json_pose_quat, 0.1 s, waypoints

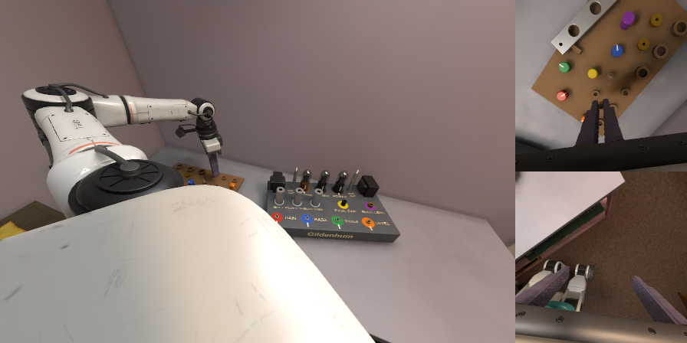R 330 -260 1092, 0 0 -100, 0 -100 0, 128. L 212 635 881, 0 0 -100, 2 100 0, 9. Base. Head 62 40. Camera 110 75 1337, 36 68 -64, 88 -47 0
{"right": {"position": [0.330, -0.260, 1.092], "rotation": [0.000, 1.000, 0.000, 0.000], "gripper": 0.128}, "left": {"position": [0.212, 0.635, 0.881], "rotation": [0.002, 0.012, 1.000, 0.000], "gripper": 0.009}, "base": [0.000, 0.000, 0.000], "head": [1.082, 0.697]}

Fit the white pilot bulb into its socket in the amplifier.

{"right": {"position": [0.330, -0.261, 1.092]}, "left": {"position": [0.212, 0.635, 0.912], "rotation": [0.001, 0.012, 1.000, 0.000], "gripper": 0.000}, "head": [1.078, 0.698]}
